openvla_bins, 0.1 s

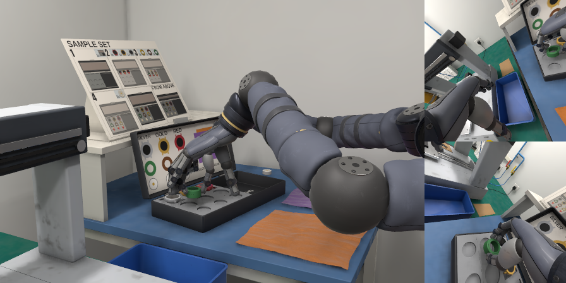R -48 119 1139, -8 98 18, -97 -4 -22, 32, tips 15 22 124, 24 69 125, 6 71 125, -10 43 56, -22 42 51. L -13 92 878, 0 98 20, 97 4 -22, 96, tips 15 12 123, 21 -106 124, 4 -106 125, -13 -107 122, -28 -104 102. Base. Camera 432, 0 -98 -20

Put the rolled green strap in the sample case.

126 131 127 128 128 128 47 128 128 128 128 128 128 128 128 128 128 128 128 128 128 128 128 128 128 128 128 128 255 128 128 128 128 128 128 128 128 128 128 128 128 128 128 128 128 128 128
